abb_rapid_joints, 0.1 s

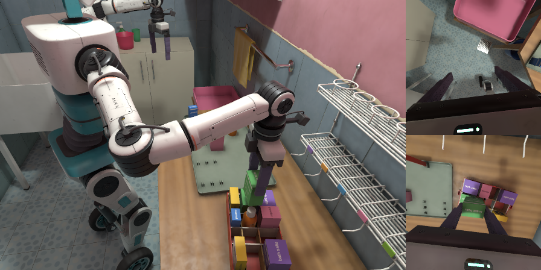R joints 112 109 -99 92 -96 103 17, 249 -645 182, 0 0 -100, -56 -83 -1, 62. L joints 96 44 -86 85 -86 98 -138, 521 257 226, 0 0 -100, 0 -100 0, 128. Torso joints 387. Base. Camera -160 -888 687, 52 60 -61, 76 -65 2
T_ROB_R: MoveAbsJ [112.0,109.1,-98.5,92.1,-96.4,102.5,17.1], vmax, fine, tool0;
T_ROB_R: g_MoveTo 61.6;
T_ROB_L: MoveAbsJ [96.4,43.6,-86.3,85.1,-86.0,98.4,-138.0], vmax, fine, tool0;
T_ROB_L: g_MoveTo 128.0;
Set_torso [387.3];
Set_base [0.0,0.0,0.0];

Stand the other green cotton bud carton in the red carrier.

T_ROB_R: MoveAbsJ [107.3,111.7,-92.8,86.0,-97.1,102.7,10.8], vmax, fine, tool0;
T_ROB_R: g_MoveTo 58.6;
T_ROB_L: MoveAbsJ [96.3,43.7,-86.3,85.1,-86.1,98.4,-138.0], vmax, fine, tool0;
